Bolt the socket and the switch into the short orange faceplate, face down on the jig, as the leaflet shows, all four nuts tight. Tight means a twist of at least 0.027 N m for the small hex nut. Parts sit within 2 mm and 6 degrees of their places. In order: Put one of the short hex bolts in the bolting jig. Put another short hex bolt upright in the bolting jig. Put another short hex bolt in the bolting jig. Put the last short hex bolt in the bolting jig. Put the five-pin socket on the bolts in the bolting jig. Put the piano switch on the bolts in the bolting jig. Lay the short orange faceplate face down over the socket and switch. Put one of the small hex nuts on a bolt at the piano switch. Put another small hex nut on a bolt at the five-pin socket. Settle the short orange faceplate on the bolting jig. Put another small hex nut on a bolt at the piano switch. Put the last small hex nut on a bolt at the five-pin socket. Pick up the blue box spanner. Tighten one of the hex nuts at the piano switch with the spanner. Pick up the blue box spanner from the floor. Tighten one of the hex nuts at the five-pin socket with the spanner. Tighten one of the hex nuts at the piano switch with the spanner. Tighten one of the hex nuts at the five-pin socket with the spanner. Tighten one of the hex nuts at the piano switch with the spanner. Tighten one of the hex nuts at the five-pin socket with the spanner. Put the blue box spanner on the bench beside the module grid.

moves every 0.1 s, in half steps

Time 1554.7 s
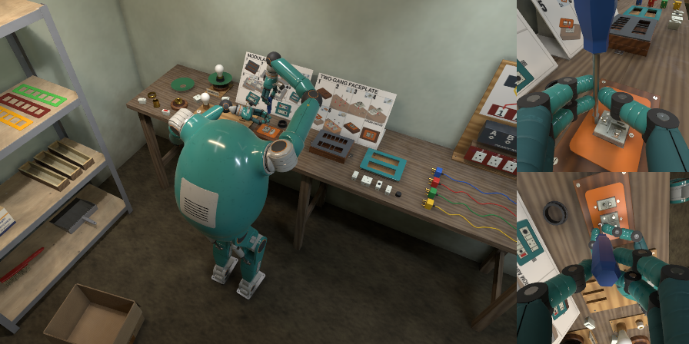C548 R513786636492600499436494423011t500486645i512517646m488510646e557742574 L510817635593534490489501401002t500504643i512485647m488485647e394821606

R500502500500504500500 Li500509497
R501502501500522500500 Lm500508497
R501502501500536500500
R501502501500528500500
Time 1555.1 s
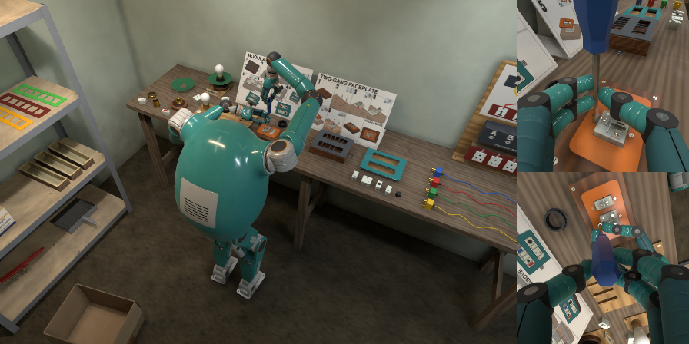C548 R513786636492600500426494433011t500486645i512517646m488511646e557742574 L510817635593534490489501401001t500504644i512485647m488485647e394821606

hold
hold
R501502501500524500500
R503502503500542500500e504494496 Lt500501500
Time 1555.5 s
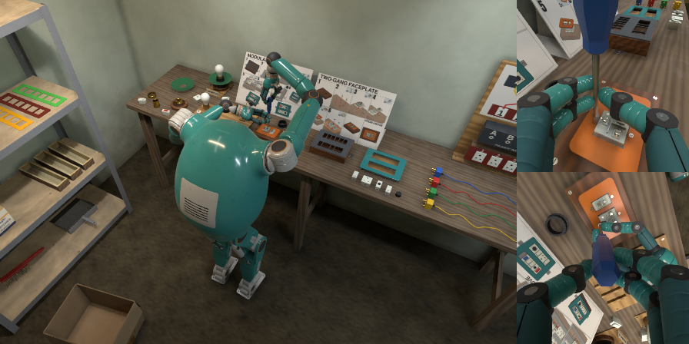C548 R513786636492600501416494445011t500486645i512517646m488511646e558742574 L510817635593534490489501401001t500504644i512486647m488485647e394821606

R504502501501532501500 Lm500509497
R503502500
R501502501500502500500 Lt500498499i500507497m500507498
hold
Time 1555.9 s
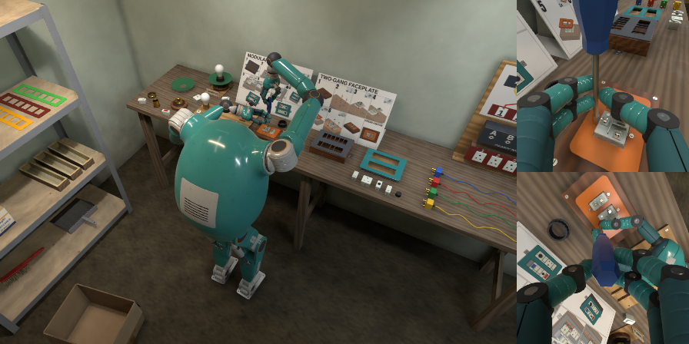C548 R513786636492600501412494453011t500486645i512517646m488511646e558741574 L510817635593534490489501401002t500504643i512486647m488484647e394821606

hold
R503502500500524500500
R504502501499542501500
R504502501500532500500 Lm500508497
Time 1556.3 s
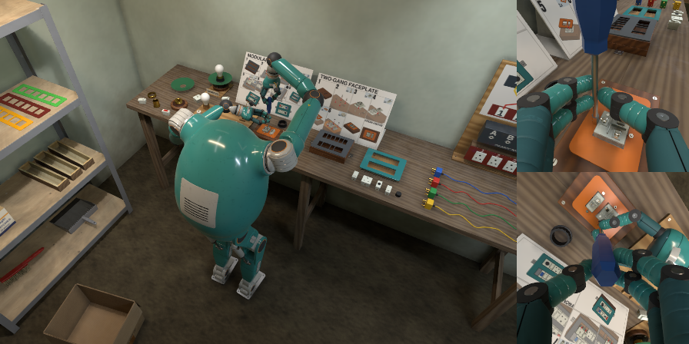C548 R514786636492600502405493470011t500486645i512517646m488511646e558741573 L510817635593534490489501401002t500503643i512485647m488484647e394821606

hold
Li500508497m500509497
hold
R503502500500504500500
R503502500500524500500
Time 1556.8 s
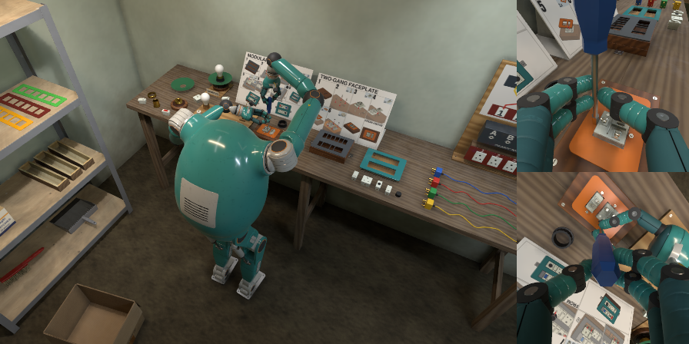C548 R514786636493600502404493473011t500486645i512517646m488511646e559741573 L510817635593534490489501401002t500503643i512485647m488484647e394821606

R503502500499540501500m500491496
R503502500499530501500
R501502501500512500500
hold
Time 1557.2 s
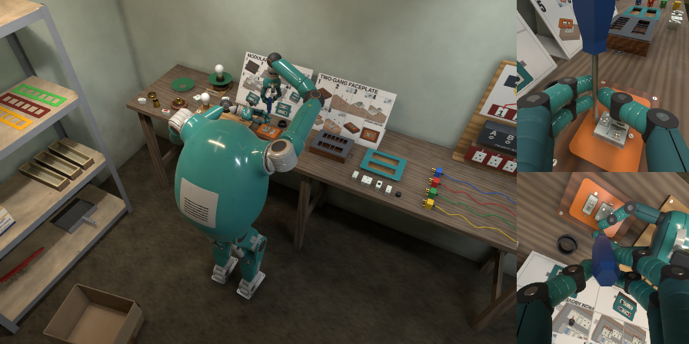C548 R514786636493600503401493492011t500486645i512517646m488510646e559741573 L510817635593534490489501401001t500503643i512485647m488484647e394821606

hold
hold
Lt500501500
hold
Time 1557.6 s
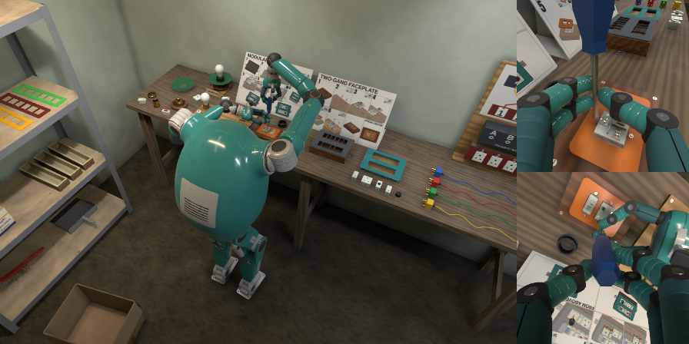C548 R514786636493600503401493492011t500485645i512517646m488510646e559741573 L510817635593534490489501401001t500503643i512486647m488484647e394821606

hold
Lt500499500m500508498
hold
hold
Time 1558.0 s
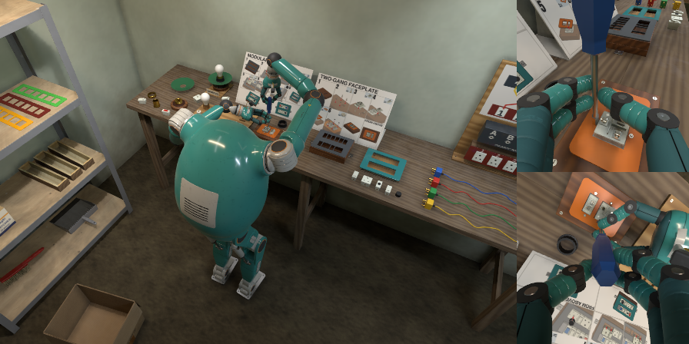C548 R514786636493600503401493492011t500486645i512517646m488510646e559741573 L510817635593534490489501401002t500503643i512486647m488483648e394821606

hold
hold
hold
Lm500509497
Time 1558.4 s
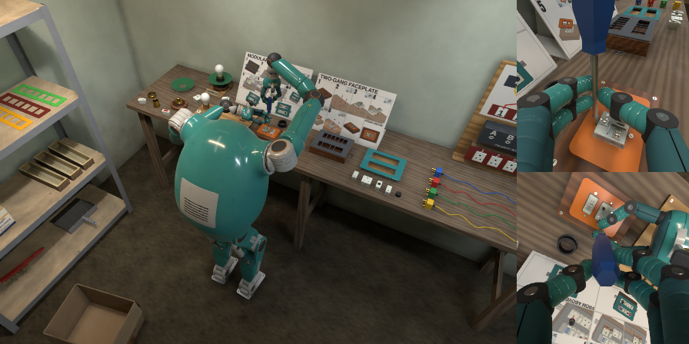C548 R514786636493600503401493492011t500486645i512517646m488510646e559741573 L510817635593534490489501401002t500503643i512486647m488483648e394821606

hold
R501502501500510500500
R503502500500530500500e504492496
R503502500500538500500
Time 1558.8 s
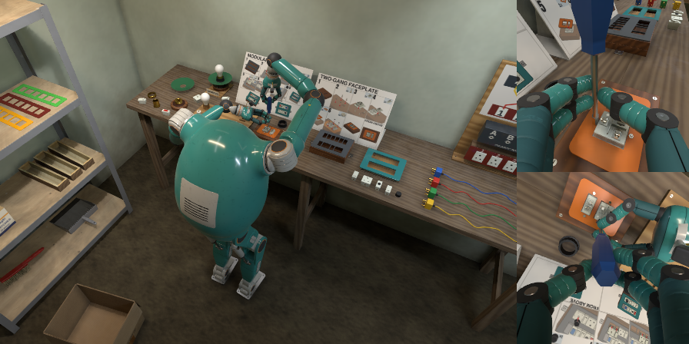C548 R514786636493600504400493501011t500486645i512517646m488510646e559740573 L510817635593534490489501401001t500503643i512486647m488483648e394821606

R503502500500524500500
hold
hold
hold
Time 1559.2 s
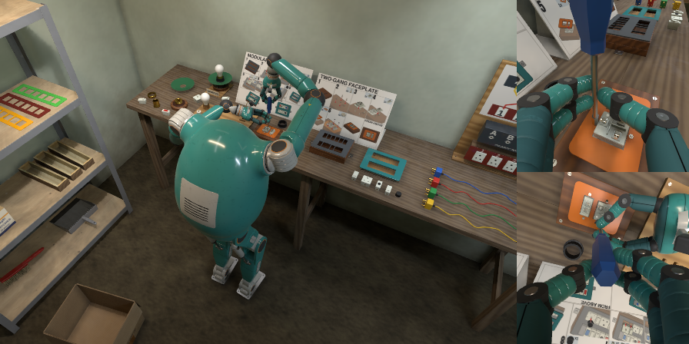C548 R514786636494600504401493512011t500486645i512517646m488510646e560739573 L511817635593534490489501401001t500503643i512486647m488483648e395821606

R503500500500504500500
R503502500500524500500
R503502500500540500500
R503500500500528500500
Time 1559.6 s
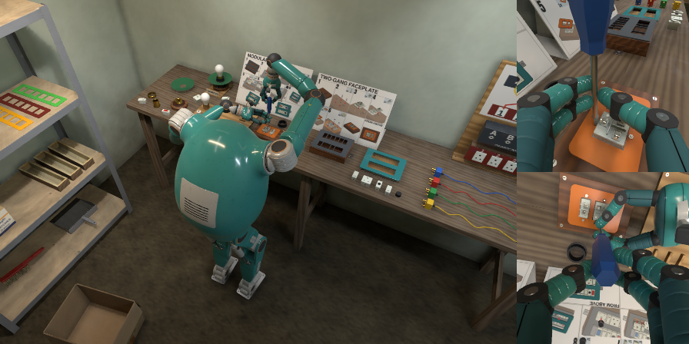C548 R515786636494600505404493527011t500486645i512517646m488510646e560739573 L511817635593534490489501401001t500503643i512486647m488483648e395821606

hold
R503502500500502500500
R503502500500502500500
hold
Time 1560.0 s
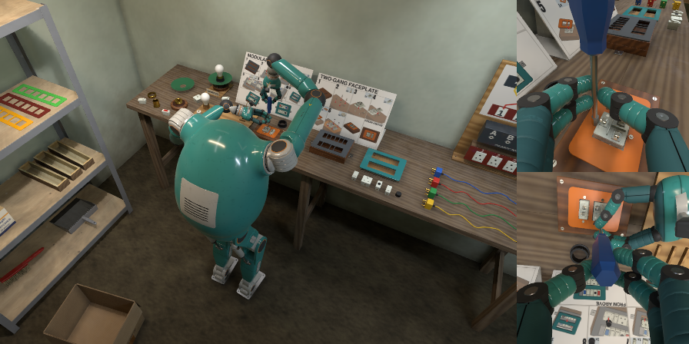C548 R515786636494600505405493531011t500485645i512517646m488510646e560739572 L511817635593534490489501401001t500503643i512486647m488483648e395821606

R501502501500504500500
R503502500500524500500
R501502499500540500500
R503502500500530500500
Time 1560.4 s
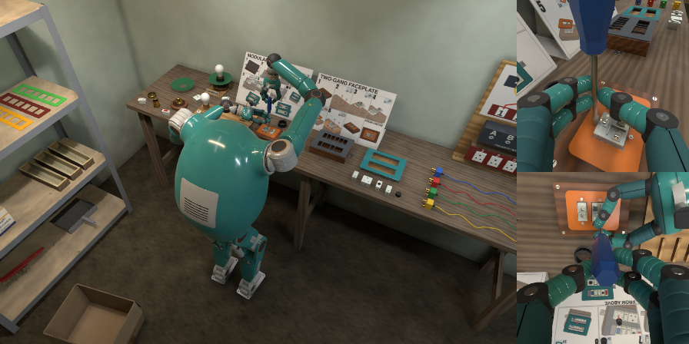C548 R515786636495600505411493545011t500485645i512517646m488510646e560739572 L511817635593534490489501401001t500503643i512486647m488483648e395821606

hold
Lm500509497
hold
R501500499500504500500
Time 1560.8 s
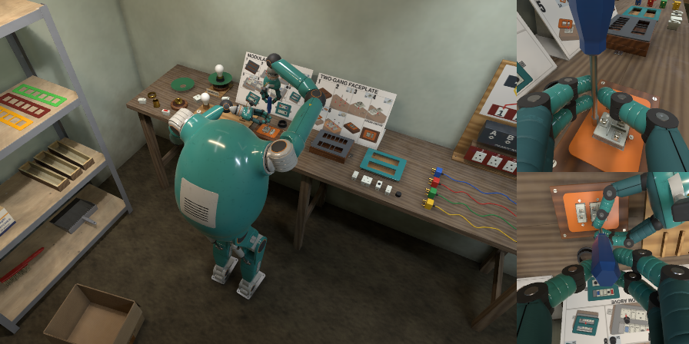C548 R515786636495600505414493550011t500485645i512517646m488510646e560739572 L511817635593534489489501401001t500503643i512486647m488483648e395821606

R501502499500524500500
R503502500500540500500e501490499
R503500500500530500500
hold
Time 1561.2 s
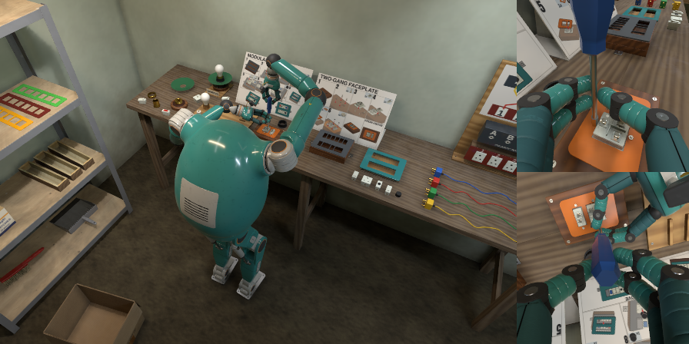C548 R515786636496600506425493566011t500485645i512517646m488510646e560738572 L511817635593534489489501401001t500503643i512486647m488483648e395821606

hold
hold
R501502499500524500500
R501502499500542500500
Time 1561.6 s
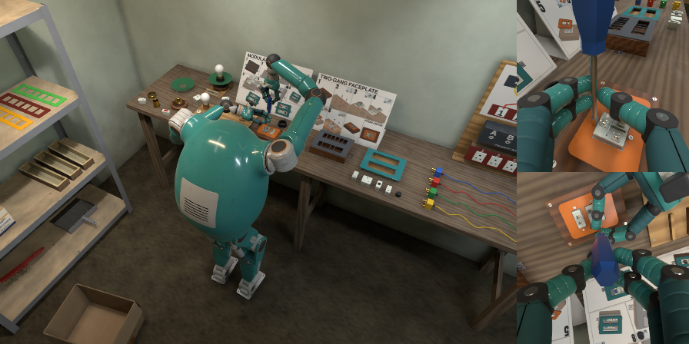C548 R515786636497600506433493574011t500485645i512517646m488510646e561738572 L511817635593534489488501401001t500503643i512486647m488483648e395821606

R503500500500530500500
R503502500500512500500
hold
hold
